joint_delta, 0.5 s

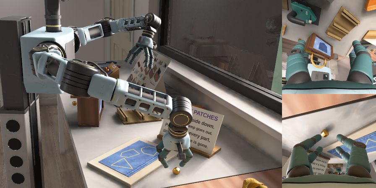R joints 97 61 -117 67 -56 72 -10, 522 -393 59, 1 37 -93, -99 -9 -4, 36, tips 19 -26 131, 19 26 131, -19 26 131, -19 -26 131. L joints 102 61 -88 99 -57 102 1, 412 230 242, -29 -31 -91, 73 -68 0, 112, tips 19 66 131, 19 -66 131, -19 -66 131, -19 66 131. Torso joints 657. Base. Camera 372 -1343 603, 3 95 -32, 100 -2 3

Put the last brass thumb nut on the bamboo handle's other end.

R458663533620625309718499t500500501i500500500m500500500r500500500 Li500500500m500500500r500501501 B500500500
